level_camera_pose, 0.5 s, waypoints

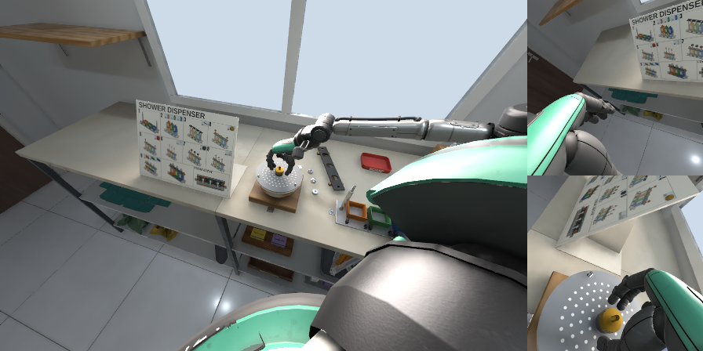R 65 437 449, 0 100 0, -83 0 56, 42, tips 15 18 124, 24 76 125, 6 75 125, -10 40 66, -22 40 59. L -361 165 127, 0 100 0, 53 0 -85, 96, tips 15 12 123, 21 -106 124, 4 -106 125, -13 -107 122, -28 -104 102. Base. Head -32 45. Camera 556, 1 72 69, 100 -2 0
R516609362500600500417500556042t500500500i500500500m500500500r500500500l500500500 L410541282500600500553500415096t500500500i500500500m500500500r500500500l500500500 B500500500 E500500

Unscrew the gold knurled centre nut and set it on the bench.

R516609362499600500490500600042m500501500l501499501
